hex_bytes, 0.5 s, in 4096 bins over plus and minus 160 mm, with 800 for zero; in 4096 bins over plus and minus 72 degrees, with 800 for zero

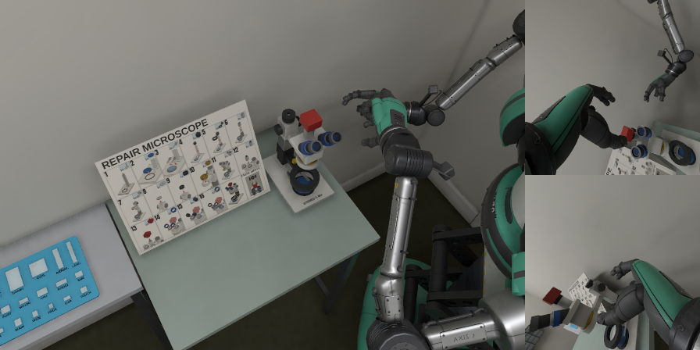R 283 1015 867, -87 0 -49, -49 -1 87, 82, tips 15 -2 124, 24 95 126, 6 95 126, -10 40 66, -21 39 60. L 251 794 648, -30 81 50, -30 41 -86, 73, tips 15 -3 125, 24 -91 126, 6 -90 125, -10 -40 66, -21 -39 60. Base. Camera 1229, 2 84 54, 100 -2 0

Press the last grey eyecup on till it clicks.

done
